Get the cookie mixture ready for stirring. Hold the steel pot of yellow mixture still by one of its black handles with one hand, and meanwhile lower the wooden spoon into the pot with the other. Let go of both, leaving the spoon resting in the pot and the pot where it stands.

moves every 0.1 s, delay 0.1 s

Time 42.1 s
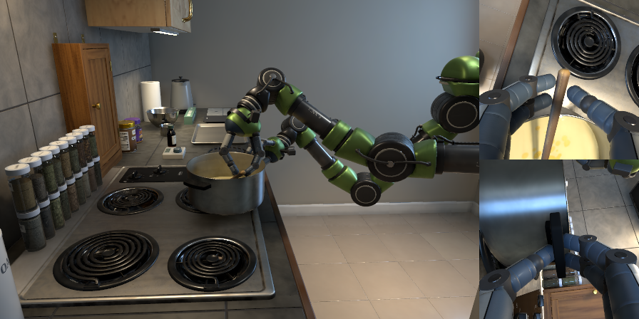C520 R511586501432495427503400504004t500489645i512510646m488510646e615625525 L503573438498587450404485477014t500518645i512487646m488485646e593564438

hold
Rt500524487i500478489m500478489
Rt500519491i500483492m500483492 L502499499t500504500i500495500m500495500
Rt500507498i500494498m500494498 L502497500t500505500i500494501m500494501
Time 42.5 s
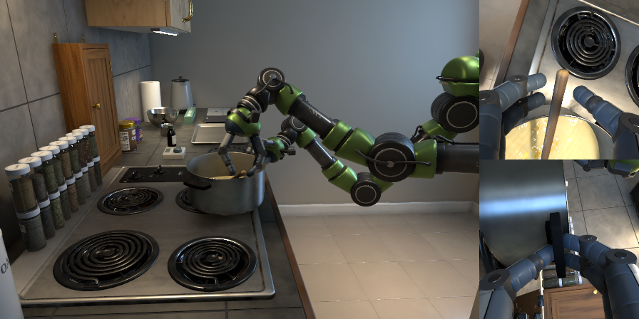C520 R511586501432495427503400504004t500489645i512510646m488510646e615625525 L503573438498587450404485477029t500524646i512478646m488478646e593564438

Rt500499500i500501500m500501500 L503493502m500495500
Rt500498500i500502500m500502500 L504486504m500497500
Rt500497499i500503499m500503499 L506479505502499501500
Rt500497499i500504499m500504499 L509473502504497503500
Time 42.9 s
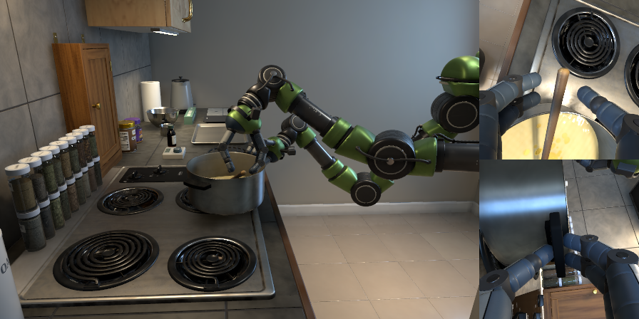C520 R511586501432495427503400504009t500486645i512512647m488512647e615625525 L503571439498587450404485477038t500528646i512473647m488473647e593563438

Rt500487500i500512500m500512500 L513470498506494505500
R504499502i500513501m500512501 L517469492507493506500
R508499506m500510501 L521471486508493507500
R515499514 L523474482507494506500
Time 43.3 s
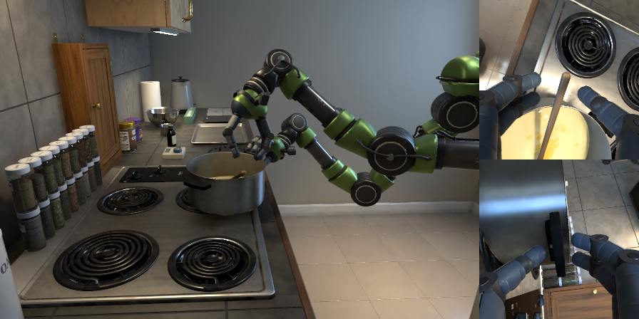C520 R512586501432495427503400504031t500475645i512523647m488522647e615625525 L507562439496590456406481470039t500529646i512473647m488472647e593561438

R522499522i500502500 L523478480506494505500
R528499529 L519483482505495503500
R531498532 L514489486503497502500
R527499527 L508494491502498501500
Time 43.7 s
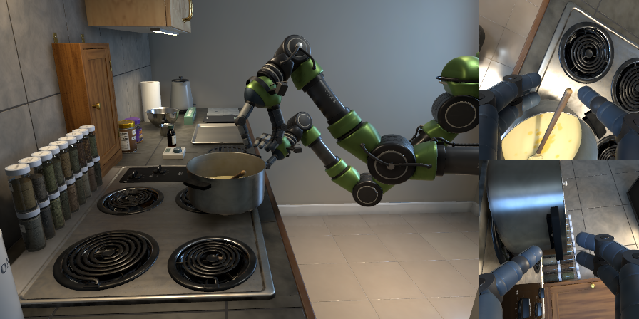C520 R518586509432495427503400504036t500473645i512526647m488526647e618626528 L514555434493592462410478463039t500529646i512473647m488472647e592565436

R520499520
R512499511
hold
L502499499
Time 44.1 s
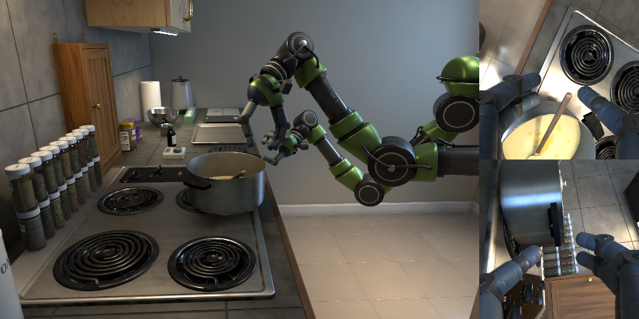C520 R525586516432495427503400504036t500473645i512526647m488526647e622628531 L515554432493593463410478462039t500529646i512473647m488472647e592566435

hold
hold
hold
hold
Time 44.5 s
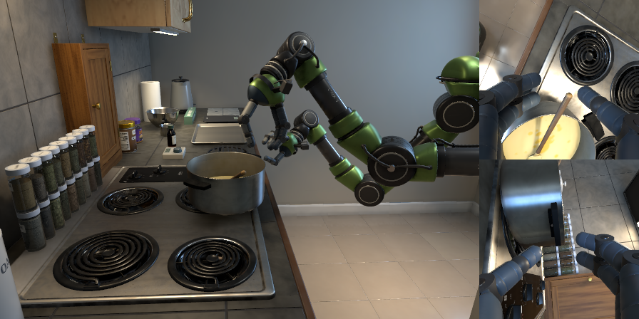C520 R525586516432495427503400504036t500473645i512526647m488526647e622628531 L515554432493593463410478462039t500529646i512473647m488472647e592566435

L500500498
hold
hold
hold
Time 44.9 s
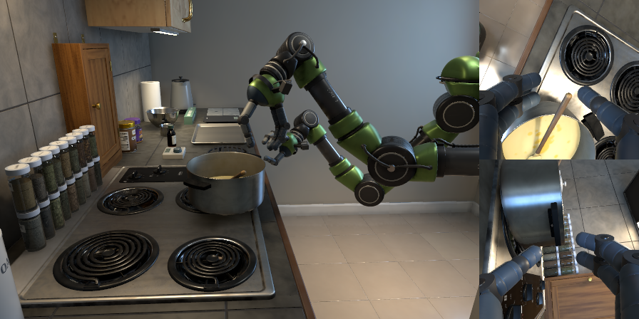C520 R525586516432495427503400504036t500473645i512526647m488526647e622628531 L514554432493593463410478462039t500529646i512473647m488472647e592566435

hold
hold
hold
hold
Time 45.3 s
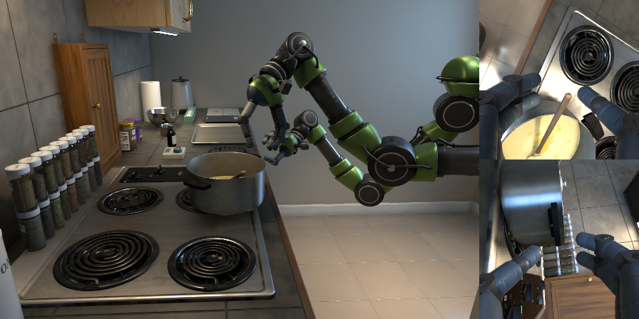C520 R525586516432495427503400504036t500473645i512526647m488526647e622628531 L514554432493593463410478462039t500529646i512473647m488472647e592566435

hold
hold
hold
hold
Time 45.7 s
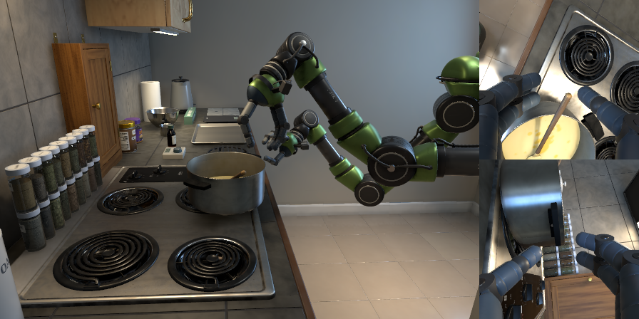C520 R525586516432495427503400504036t500473645i512526647m488526647e622628531 L514554432493593463410478462039t500529646i512473647m488472647e592566435

hold
hold
hold
hold
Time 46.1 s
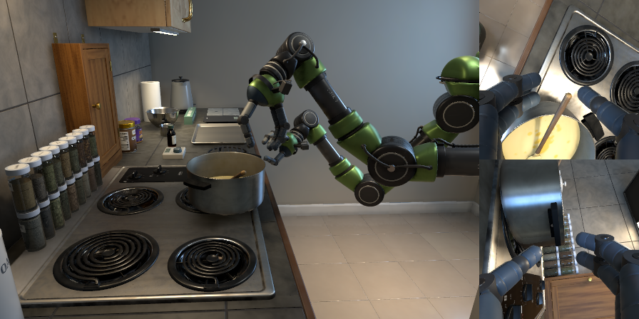C520 R525586516432495427503400504036t500473645i512526647m488526647e622628531 L514554432493593463410478462039t500529646i512473647m488472647e592566435

hold
hold
hold
hold
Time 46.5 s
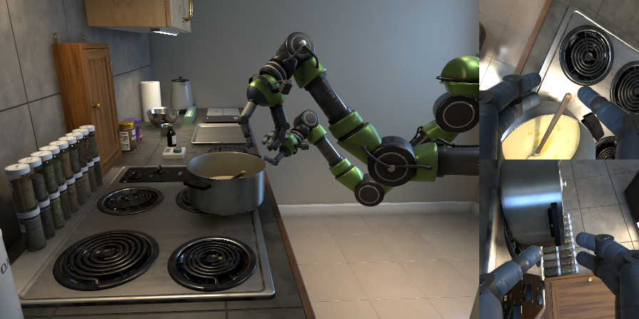C520 R525586516432495427503400504036t500473645i512526647m488526647e622628531 L514554432493593463410478462039t500529646i512473647m488472647e592566435

done
